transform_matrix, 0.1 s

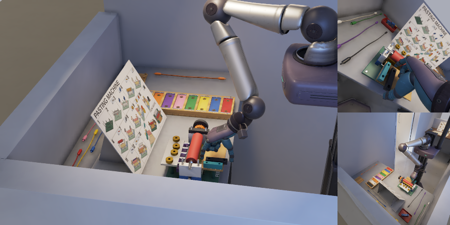R 352 91 94, 0 0 -100, 100 2 0, 60, tips 15 -5 124, 15 98 125, 6 43 74, -10 41 66, -22 39 59. Base. Camera 221 1437 1156, 18 -82 -54, -98 -20 -3
matrix: -0.020 1.000 -0.001 0.352 1.000 0.020 -0.003 0.091 -0.003 -0.001 -1.000 0.094; gripper: 0.060; thumb: 0.015 -0.005 0.124; index: 0.015 0.098 0.125; middle: 0.006 0.043 0.074; ring: -0.010 0.041 0.066; little: -0.022 0.039 0.059
base: 0.000 0.000 0.000

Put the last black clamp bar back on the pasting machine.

matrix: -0.020 1.000 -0.001 0.352 1.000 0.020 -0.002 0.091 -0.002 -0.001 -1.000 0.086; gripper: 0.061; thumb: 0.016 -0.005 0.124; ring: -0.010 0.040 0.065; little: -0.022 0.040 0.059
